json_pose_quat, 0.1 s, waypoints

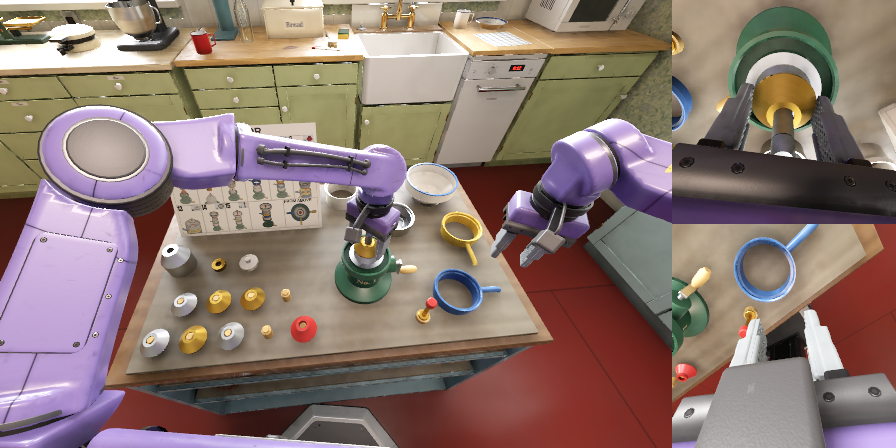R 422 -302 234, 0 0 -100, -36 -93 0, 40. L 480 -45 159, 0 0 -100, 59 81 0, 57. Base. Camera 128 5 641, 65 4 -76, 6 -100 0
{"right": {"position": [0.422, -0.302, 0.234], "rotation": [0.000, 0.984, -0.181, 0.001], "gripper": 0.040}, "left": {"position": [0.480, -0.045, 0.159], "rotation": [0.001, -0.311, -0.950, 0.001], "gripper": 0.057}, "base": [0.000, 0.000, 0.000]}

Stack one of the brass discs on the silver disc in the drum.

{"right": {"rotation": [0.002, 0.984, -0.178, -0.002]}, "left": {"position": [0.479, -0.045, 0.142], "rotation": [0.000, -0.308, -0.952, 0.002], "gripper": 0.075}}
